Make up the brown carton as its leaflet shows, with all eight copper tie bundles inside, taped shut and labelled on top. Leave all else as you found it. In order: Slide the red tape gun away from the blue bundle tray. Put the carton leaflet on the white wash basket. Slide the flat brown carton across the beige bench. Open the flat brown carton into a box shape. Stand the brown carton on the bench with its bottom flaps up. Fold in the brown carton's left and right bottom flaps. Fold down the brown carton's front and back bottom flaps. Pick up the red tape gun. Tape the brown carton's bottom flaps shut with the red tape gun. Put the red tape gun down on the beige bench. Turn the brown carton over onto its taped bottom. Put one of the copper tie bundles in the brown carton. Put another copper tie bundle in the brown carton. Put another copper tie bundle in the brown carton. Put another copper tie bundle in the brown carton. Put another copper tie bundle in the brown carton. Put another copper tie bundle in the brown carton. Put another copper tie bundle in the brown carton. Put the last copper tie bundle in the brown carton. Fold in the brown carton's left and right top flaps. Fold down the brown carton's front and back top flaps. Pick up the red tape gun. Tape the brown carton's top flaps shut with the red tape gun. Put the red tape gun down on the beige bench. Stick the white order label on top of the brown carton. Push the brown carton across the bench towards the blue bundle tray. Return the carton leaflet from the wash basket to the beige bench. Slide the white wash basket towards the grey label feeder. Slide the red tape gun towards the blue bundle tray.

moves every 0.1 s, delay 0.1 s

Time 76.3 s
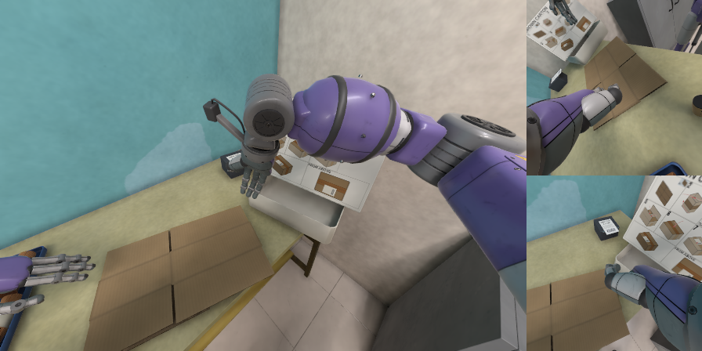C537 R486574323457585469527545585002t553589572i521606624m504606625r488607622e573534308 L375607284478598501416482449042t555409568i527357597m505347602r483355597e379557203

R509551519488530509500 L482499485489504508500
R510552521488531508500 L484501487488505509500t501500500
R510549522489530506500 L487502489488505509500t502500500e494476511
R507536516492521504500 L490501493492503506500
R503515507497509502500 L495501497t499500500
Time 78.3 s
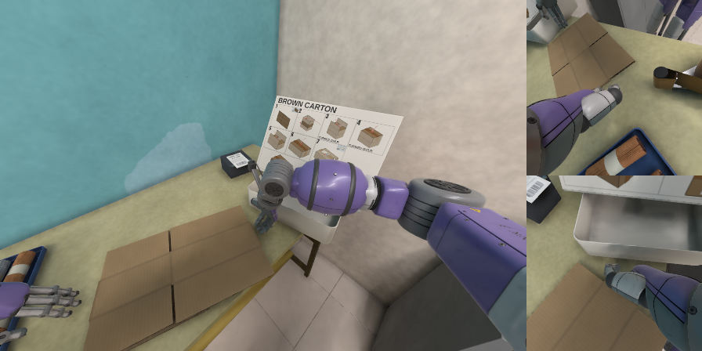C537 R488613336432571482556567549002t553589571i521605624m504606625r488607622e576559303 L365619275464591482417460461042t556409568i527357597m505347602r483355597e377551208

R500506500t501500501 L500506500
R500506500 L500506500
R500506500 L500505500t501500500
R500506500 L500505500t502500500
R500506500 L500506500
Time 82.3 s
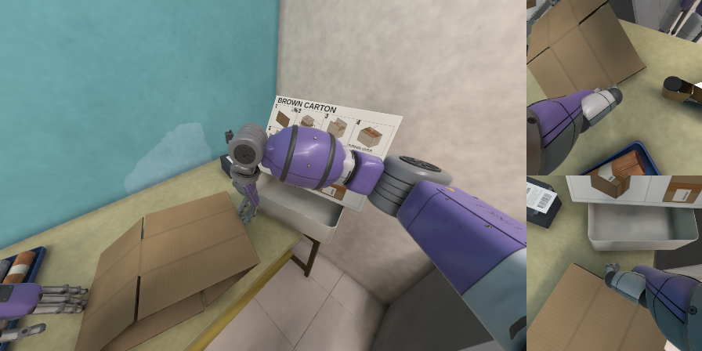C537 R473591333430570485564570532003t554589572i523602625m506610625r490609621e562551309 L369622275465591479423459451039t555409568i527357597m506352607r483355597e377551206

R466479489492508504500i500515493r498485503 L503503496501498497500t499500499m494489487
R464483487491508504500t500501500i497515494r495486503 L504505497503497494500
R462487486491508505500i495515493r493484504 L504507498505497491500m500488487
R459493484490508506500i493515493r493483504 L503509497507497489500i501498498m504488486
R457499483490509507500i493515494r494483503 L503511497508497489500t501500501i502496496m509488487
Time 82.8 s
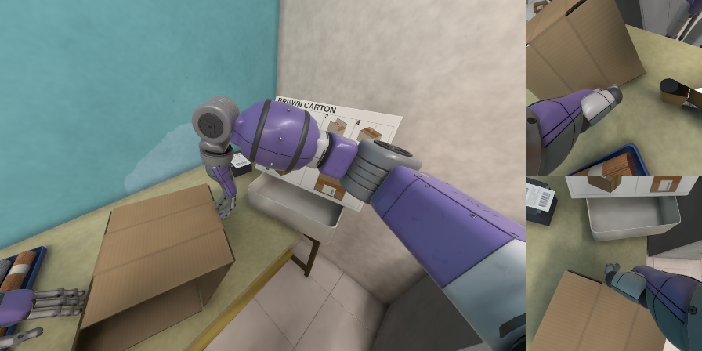C537 R460579329428568489567573516000t554590571i520605624m506602625r487603623e548545312 L370624273474595482423469444037t555409568i526359600m500354610r483355597e378551203

R457503485490510507500i500496502r495500501 L504512497508497489500t502500501i503494494m513491489
R467499490492511507500i504494504r500514497 L506510500509496490500i501498498m512496494
R475501492491512506500t500499500i504494503r507517496 L516512502509495489500t499500500m506495494
R479509494492513505500t499499501r508516495 L523514506509496489500i498496495m498495494
R479518494493511505500r507509497 L525516509509498489500i499497496m488495494e511522496
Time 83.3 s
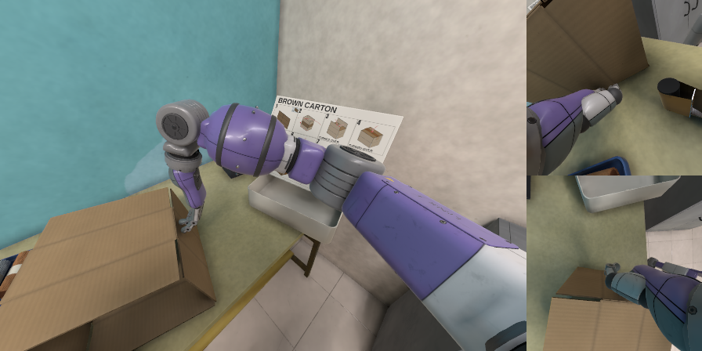C537 R443579323421560492561579492000t554589571i520606624m505594627r486608621e535547310 L375630273494600495424492436042t556409568i528355595m513348603r483355597e383562196

R483521494495508504500r501499500 L520514509508499490500i500499498m487496494e510519498
R491512497497505502500r498495502 L511508505505499494500t501500500i501498496m487496493e506511499
Rr497494502 Lt502500500i502498496m490497494
R500500500 Li501502501m496500499
Rr498495502 Lt499500500i501506507m506504506
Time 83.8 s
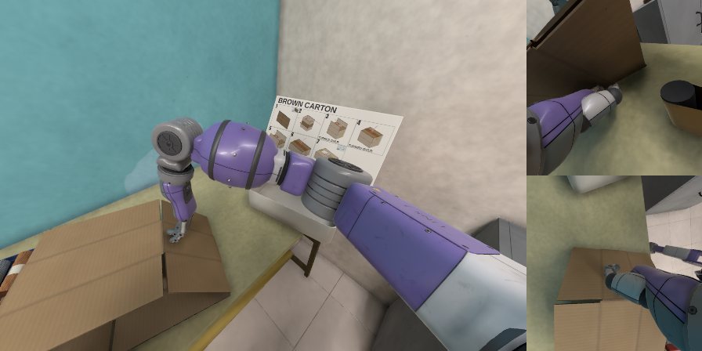C537 R437585321418557497556580481000t553589572i520604625m505594627r488609621e531552308 L382635276504600504425506434045t556409568i527353592m495343596r483355597e386570195

Rr498494502 Li500506508m513507510
Rr498494502 Lm513506508
R505498502500499500500r499497501 L499500499i499499500m505501501
R521490509503496499500t499500500r501501500 L496497497t501500500m500498497
R539483516505492498500r503506498 L492493496499501501500t502500501i499498498m497496495
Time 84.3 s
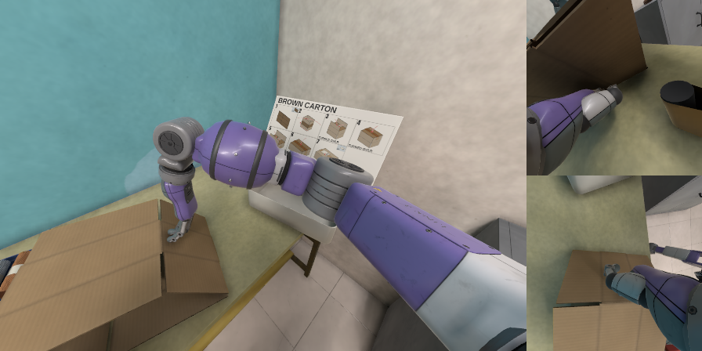C537 R439584322418557496557580482000t553589572i520604625m505594627r486602623e532552309 L382635276505600505425507434040t555409568i527358599m507348604r483355597e387570195

R549483520507490497500t499499500r502505498 L490484496498501503500t502500500i500499499m497497497
R552488521508489496500 L489477496496501505500t499501500m498500500
R553492521508489496500t501500500 L488471496495501506500
R553495522507490497500r499500500 L488469495495501505500
R553498522505492498500 L490468495495501505500
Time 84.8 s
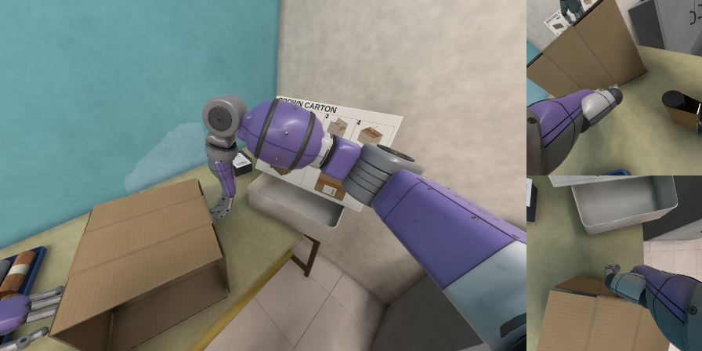C537 R464578331422562489562578503000t553588572i520604625m505594627r488608621e550547311 L377624273498600499424498435043t555409568i527356597m504347602r483355597e384563194

R548499520504494498500r500499500 L491471496496501505500t501499500
R530499512503496498500 L494483498497501503500t502499500
hold
Lt499500499
hold
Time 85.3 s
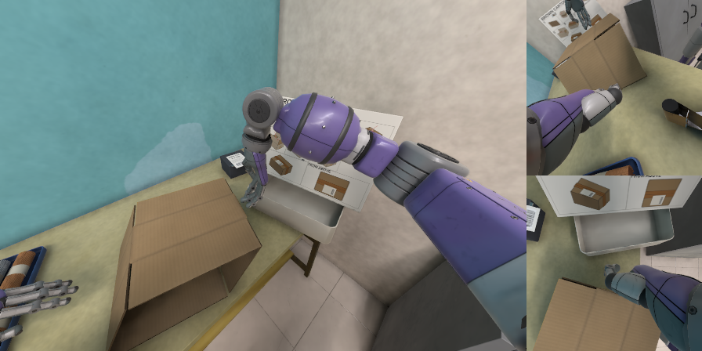C537 R480577338425565487564576512000t553588572i520604625m505594627r488607621e564546310 L373615272493600495423491437042t557409568i527356597m504347602r483355597e382558194

hold
hold
Lt501500500
Lt502500501
Rt499500500
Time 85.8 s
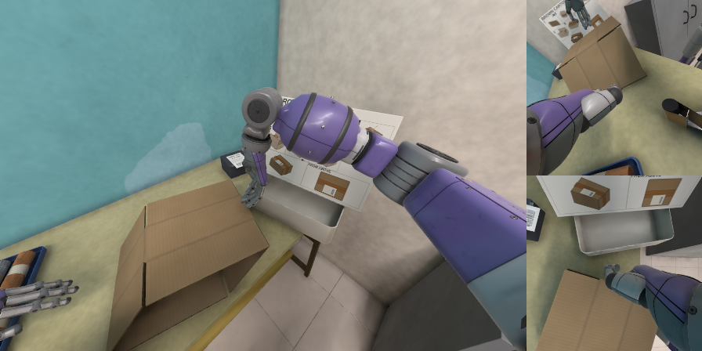C537 R480577338425565487564576512000t553588572i520604625m505594627r488606621e564546310 L373615272493600495423491437042t556409568i527356597m504347602r483355597e382558194

Lt499500500
hold
Lt510510509i496529522m500541524r504542524
Rt501500501 Lt516529526i495544527m500558523r505552524
Lt504553544i495534520m500544515r504537515
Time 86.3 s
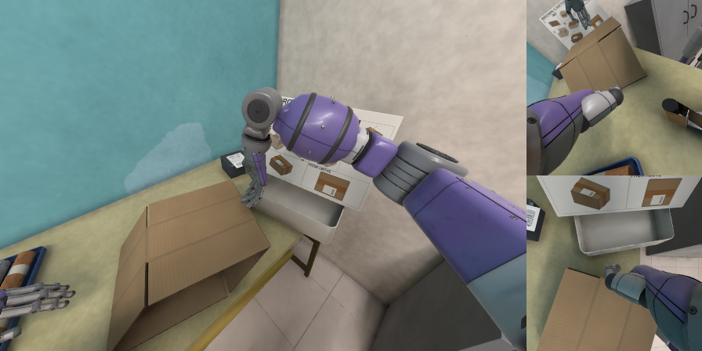C537 R480577338425565487564576512000t552589572i521604625m505594627r488606621e564546310 L373615272493600495423491437028t562414573i525372612m504370619r485378615e382558194

Lt468575547i498513507m500513502r501505502
Lt447566531i499502502m500495500
Lt458547510i500502501
Lt477526498i500499500r500496500
Lt491513497
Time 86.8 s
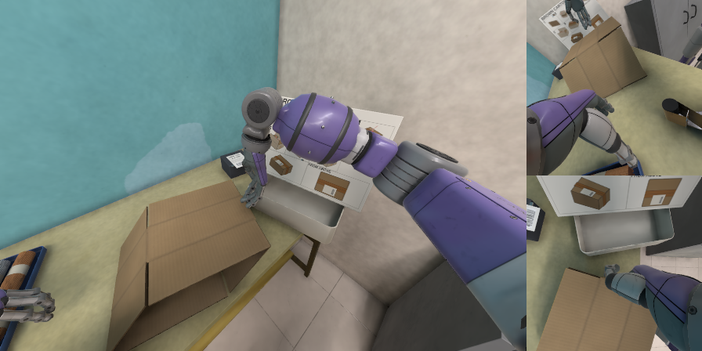C537 R480577338425565487564576512000t553589573i521604625m505594627r488606621e564546310 L373615272493600495423491437093t522503625i521397625m504394625r487396621e382558194

Lt494506498
Rt501499501i501499500m499495499r500496501 Lt497502499
Rt512481518i501488501m499496498r500484500
Rt506455538i500494500m499503498r500490500
Rt478426547i500501499m500511499r500502500
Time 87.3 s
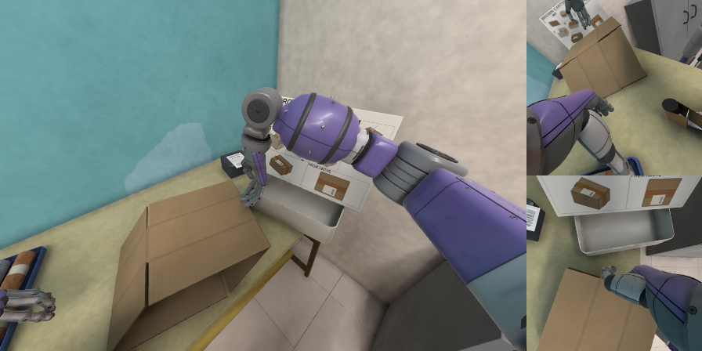C537 R480577338425565487564576512000t561579584i521596627m504590626r488596622e564546310 L373615272493600495423491437096t515512623i521394624m504394625r487393621e382558194

Rt457422532i500511498m500516500r500510500
Rt458449513m500511500
Rt479474500r500506500
Rt493487497
Rt495492498r500502500
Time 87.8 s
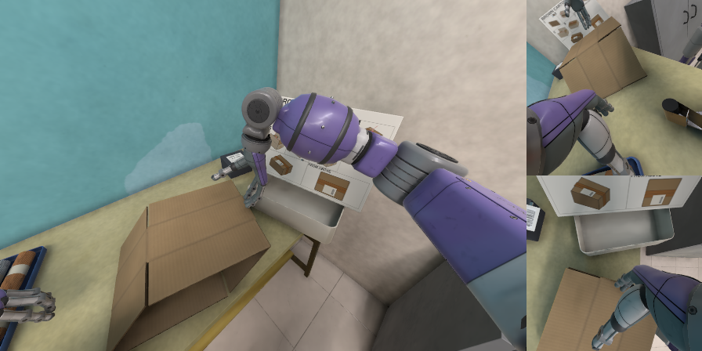C537 R480577338425565487564576512095t520495625i521606624m504606625r488605622e564546310 L373615272493600495423491437096t515512623i521394624m504394625r487393621e382558194

hold
L500499500
R500494500e500495498 L500494501501500501500e503504499
R500483500501500501500e500484495 L500485501e506506500
R500472500502500501500e499473491 L500476502502500500500e508503502
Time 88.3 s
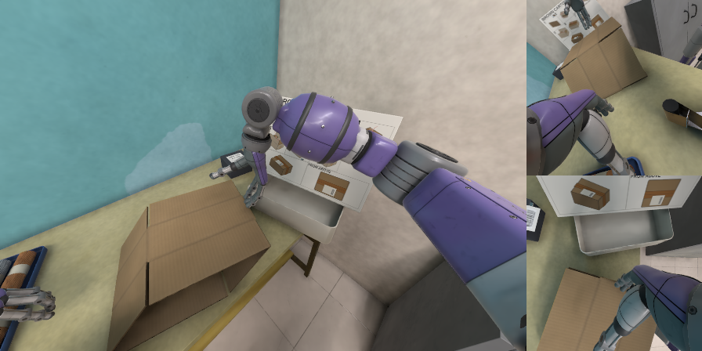C537 R480576338425565487564576512096t515488623i521606624m504606625r488607622e564546310 L373614273492600495423491436096t515512623i521394624m504394625r487393621e382560195

R500471500e497469489 L499472501e507496503
R500475500e496470488 L500476500e506492503
R500485500e495475486 L500483499e505491503
R500496500498500499500e495484488 L501493498498500500500e505495504
R500506500 L500501498497500500500e504500503
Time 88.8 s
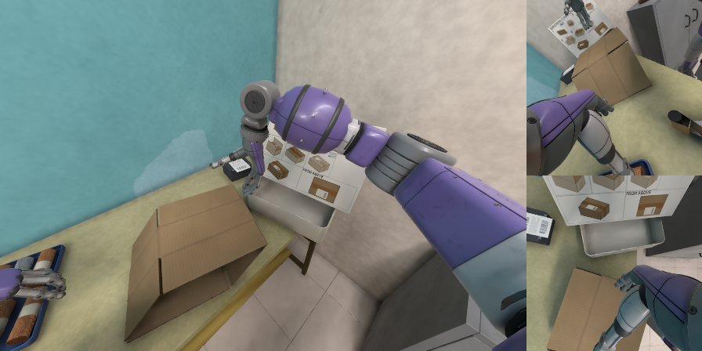C537 R478576348425565488563576513096t515488623i521606624m504606625r488607622e561544314 L371614282493600497423493436096t515512623i521394624m504394625r487393621e384570205

L501506498
hold
hold
hold
hold
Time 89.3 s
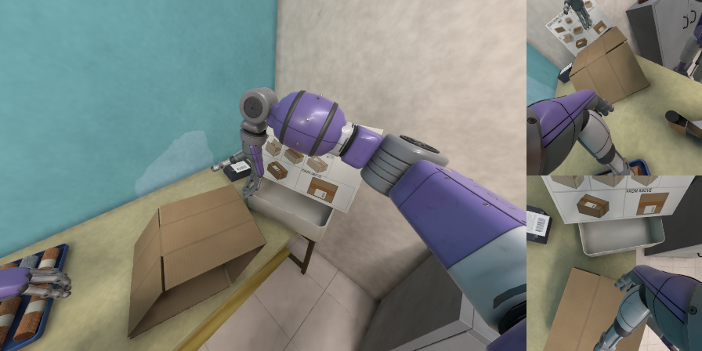C537 R478579349425565487564576512096t515488623i521606624m504606625r488607622e559544314 L371617283493600494423491437096t515512623i521394624m504394625r487393621e384572207

B499502501
B497506502
B494511503
B491516504
L498500499 B488521505
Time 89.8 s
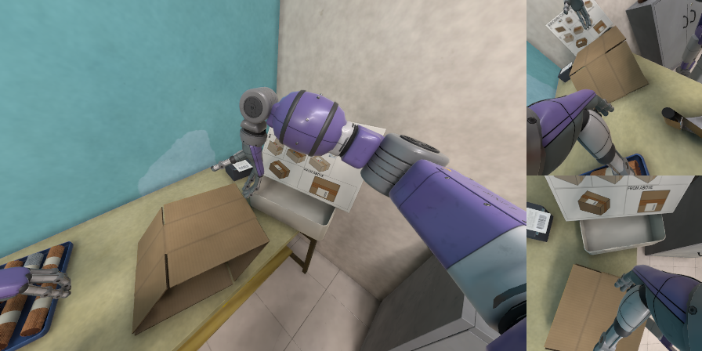C537 R477579349425565487564576512096t515488623i521606624m504606625r488607622e560544314 L371616283493600494423491437096t515512623i521394624m504394625r487393621e385571208

B486526507
B484530508
B482533509
B481535510
B480537510
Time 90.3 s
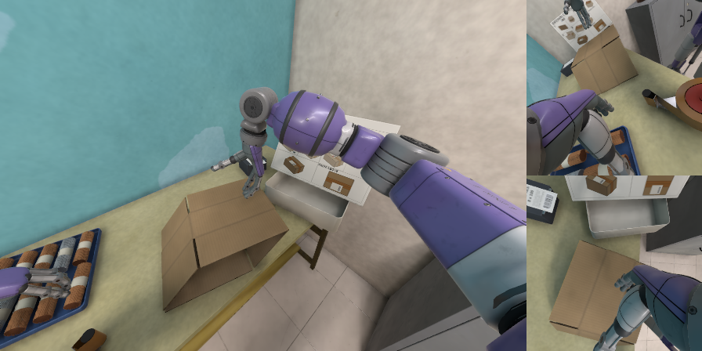C537 R477579349425565487564576512096t515488623i521606624m504606625r488607622e559544313 L371616283493600494423491437096t515512623i521394624m504394625r487393621e384571207

B479538510
B478539510
B478539511
B479539511
B480537510
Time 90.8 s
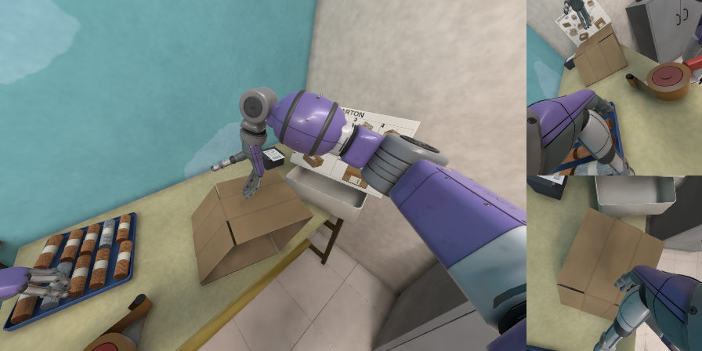C537 R478579349425565487564576512096t515488623i521606624m504606625r488607622e562544315 L371616283493600494423491437096t515512623i521394624m504394625r487393621e386571209

B481535509
B483532509
B485527508
B487524507
B489519505
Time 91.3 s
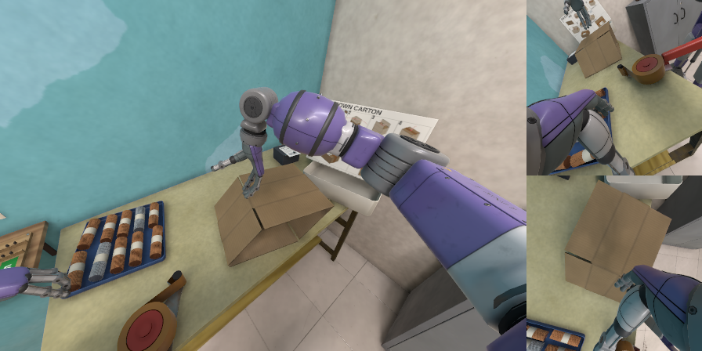C537 R478579349425565487564576512096t515488623i521606624m504606625r488607622e561544315 L371617283493600494423491437096t515512623i521394624m504394625r487393621e386571209

B492515504
B495510503
hold
hold
hold
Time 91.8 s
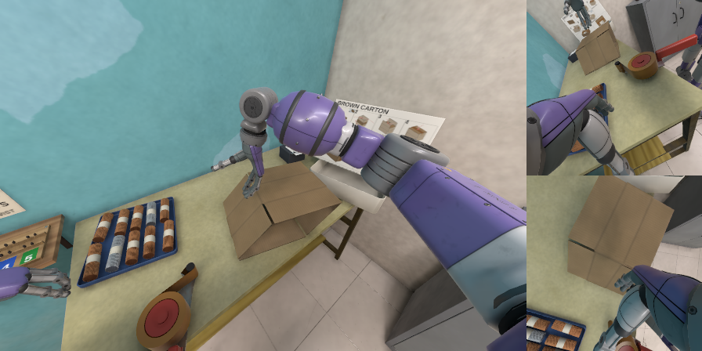C537 R478579349425565487564576512096t515488623i521606624m504606625r488607622e560544314 L371617283493600495423491437096t515512623i521394624m504394625r487393621e385571208

hold
hold
hold
hold
hold
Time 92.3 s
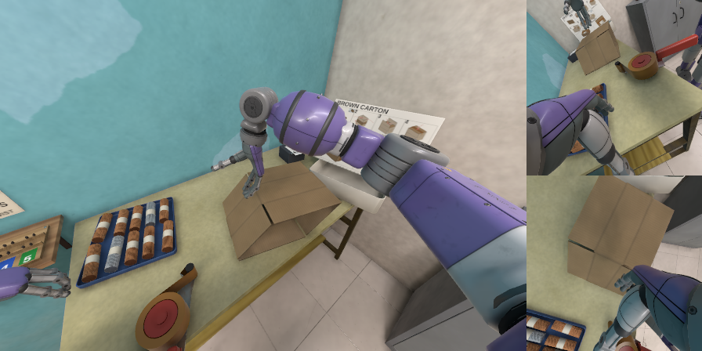C537 R478579349425565487564576512096t515488623i521606624m504606625r488607622e560544314 L371616283493600494423491437096t515512623i521394624m504394625r487393621e385571207

hold
R507509484500497513500t500506501i500490501m500494500r500494500 L522498506497501501500t500489501i500505501m500506500r500507500
R513517469501495526500t500512501i500485501m500488500r500489500 L545495512494503502500t500483501i500511501m500512500r500512500
R521522461502495532500t500515501i500486500m500488500r500489500 L559493515493504502500t500484501i500512501m500512500r500513500
R521521461503497533500t500513500i500488500m500488500r500489500 L559492515494504502500t500487500i500512500m500512500r500513500
